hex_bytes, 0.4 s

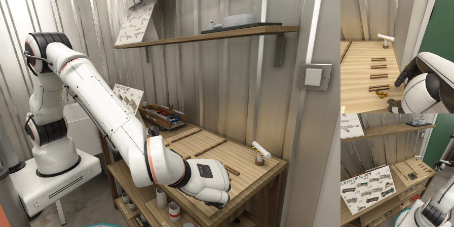R 65 415 472, -4 89 46, 99 -3 15, 21, tips 21 37 176, 21 96 178, 9 62 105, -14 57 94, -30 56 85. Base. Camera 483, -2 33 94, 100 7 0

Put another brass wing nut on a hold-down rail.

81A814935800800800D99800800800800800800800800800800800800800800800800800800
